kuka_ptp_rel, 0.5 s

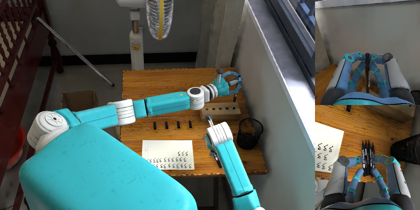R joints 50 17 -36 103 29 -98 137, 521 -56 755, 44 19 -88, 21 -97 -11, 30, tips 0 -21 123, 22 0 123, 0 22 123, -22 0 123. L joints 66 11 -41 52 -34 -20 -142, 773 13 873, 94 -35 0, -23 -63 74, 12, tips 0 13 122, 13 0 122, 0 -13 121, -13 0 121. Torso joints 295. Base. Camera -204 -346 1773, 53 43 -73, 62 -78 0

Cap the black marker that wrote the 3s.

R: GRIP(29.9)
L: PTP_REL {A1 -1.49, A2 -3.35, A3 3.06, A4 -2.93, A5 -10.69, A6 1.81, A7 3.48}
L: GRIP(0.0)
L: SET_middle({middle_x 0.0, middle_y -1.0, middle_z 0.0})
